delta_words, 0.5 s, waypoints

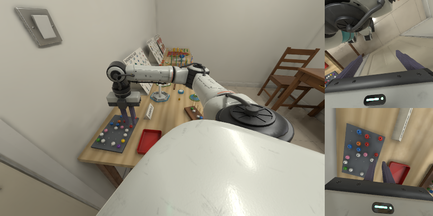R -159 410 387, 1 100 -1, 100 -1 -1, 24. L -251 197 -269, 0 100 0, -50 0 -87, 128. Base. Head -60 39. Camera 487, 0 63 77, 100 0 0

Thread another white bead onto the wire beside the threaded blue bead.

R left 32 down 29 near 5 cw 1 L right 0 B500500500
